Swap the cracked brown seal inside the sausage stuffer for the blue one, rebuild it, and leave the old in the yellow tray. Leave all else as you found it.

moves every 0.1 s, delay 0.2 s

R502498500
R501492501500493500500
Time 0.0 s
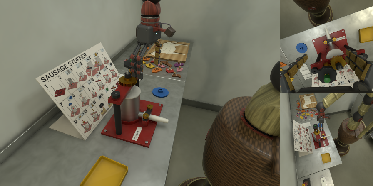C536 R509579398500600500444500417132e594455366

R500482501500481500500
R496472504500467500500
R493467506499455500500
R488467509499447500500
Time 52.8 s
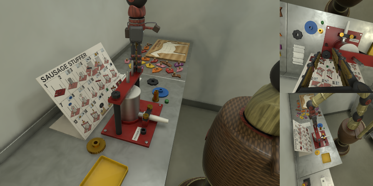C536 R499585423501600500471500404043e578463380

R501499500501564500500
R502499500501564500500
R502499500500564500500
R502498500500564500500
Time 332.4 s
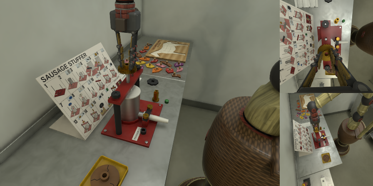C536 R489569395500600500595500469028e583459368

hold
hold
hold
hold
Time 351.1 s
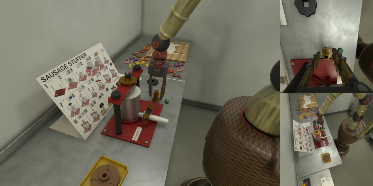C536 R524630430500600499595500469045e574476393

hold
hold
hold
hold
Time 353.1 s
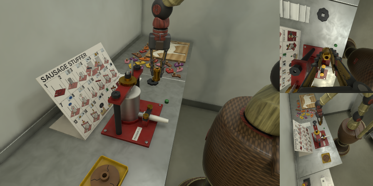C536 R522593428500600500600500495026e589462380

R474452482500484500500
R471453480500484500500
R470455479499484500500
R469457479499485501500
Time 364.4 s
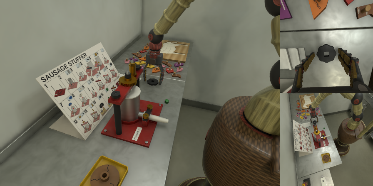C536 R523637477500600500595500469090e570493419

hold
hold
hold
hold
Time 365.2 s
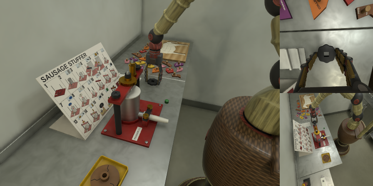C536 R523637477500600500595500469070e570493419

R500495499
R500484498500499500500
R499471497500498500500
R498457493500496500500
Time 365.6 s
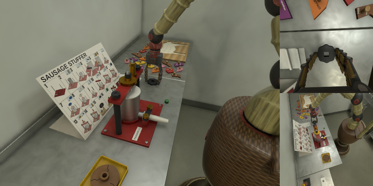C536 R523635477500600500595500469069e570491418

R496450487500493500500
R493447480500491500500
R490449475499490500500
R488452471499490499500
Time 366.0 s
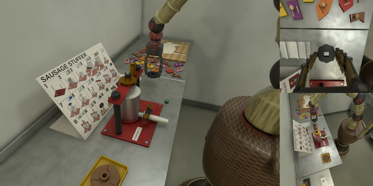C536 R521617472500600501597501478069e575481410

R486454468499489499500
R485456466499488500500
R485458464499488500500
R485460462499488500500
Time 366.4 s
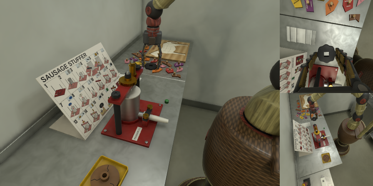C536 R516598460500600501600500493069e579471398

R484460461499488500500
R484462460499487500500
R484463459499487500500
R483464459499488500500
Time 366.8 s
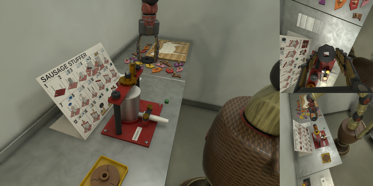C536 R510585447500600501600500507069e581466389

R483464459499488500500
R483467458499489500500
R483468457499489500500
R483473456499490500500
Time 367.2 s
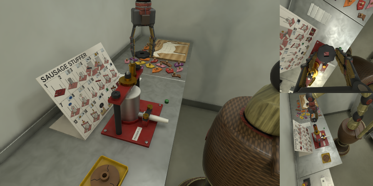C536 R503571430500600501597500524069e585461379

R483480458499492500500
R486493465499494500500
R491507476499495500500
R496518488
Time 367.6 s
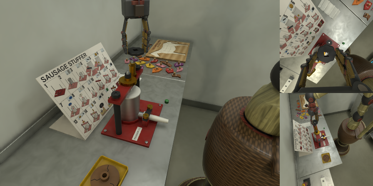C536 R495561411500600501593499537069e586458371

R500519496
R501511500
hold
hold
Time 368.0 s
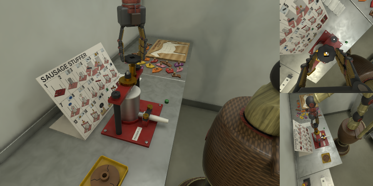C536 R494568408501600500592499539069e584459371

hold
hold
hold
hold
hold
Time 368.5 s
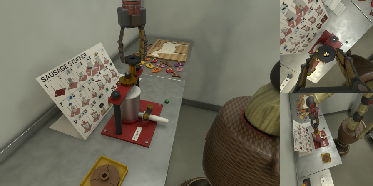C536 R494568408500600500592500539069e584459371

R503498501
hold
R503498501
hold
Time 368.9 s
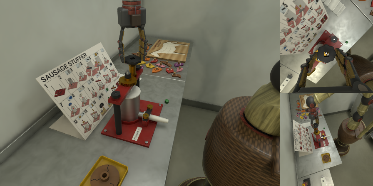C536 R494568408500600500592500539069e584459371

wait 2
R501500500
R500502500
R500504500500501500500
R501504500
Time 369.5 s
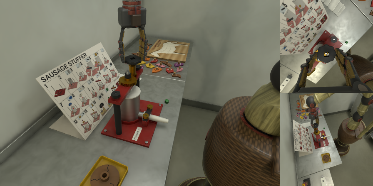C536 R494569408500600500592500539069e584459371

R502503500
R502503500
R502503500
R502504500
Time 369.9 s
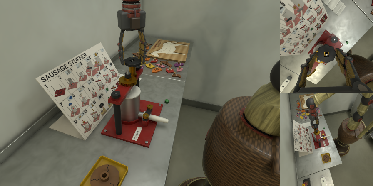C536 R494571408500600500592500538069e583460372

R502503500
R502503500
R502502500
hold
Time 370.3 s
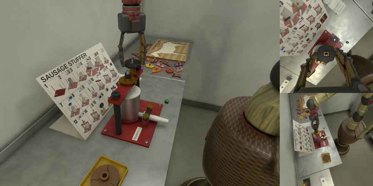C536 R494573408500600500592500538069e582460372

hold
R501498500
hold
hold
hold
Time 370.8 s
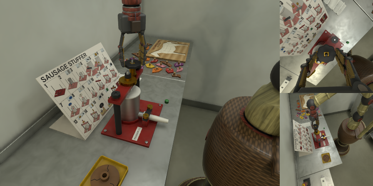C536 R494573408500600500592500538069e582460372

hold
R502499501500500501514
hold
R502499500500500500500
R502499500
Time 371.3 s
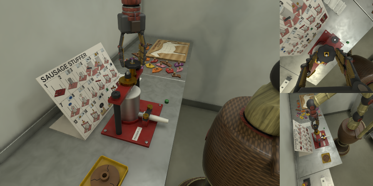C536 R494573408500600500592500538069e583460372

hold
hold
hold
hold
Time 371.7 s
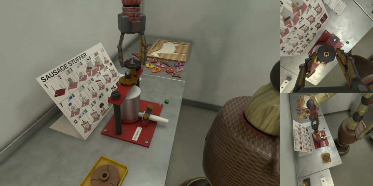C536 R494574408500600500592500538079e582460372

R502493500
R502482501500501500500
R506472502500504500500
R515468506500507501500
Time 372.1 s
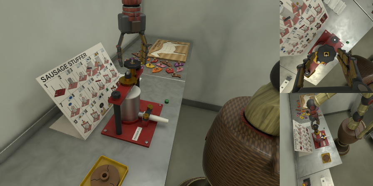C536 R494573408500600500592500538084e583460372

R527477510500511500500
R540494515500515500500
R547512518500517500500
R548524519500519500500
